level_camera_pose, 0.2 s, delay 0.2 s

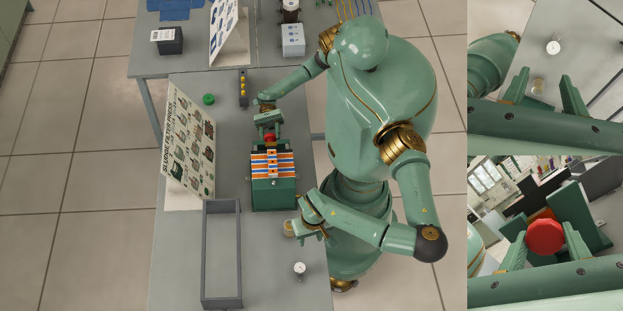R 33 1484 1124, 2 1 -100, -95 32 -1, 50. L 133 1344 631, -1 100 -1, -96 -1 -27, 46. Base. Camera 1584, -6 81 58, 100 7 0
R508871531502501400405532499050 L533836408499600499404499473046 B500500500

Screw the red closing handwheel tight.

R508871531500501400462592501044
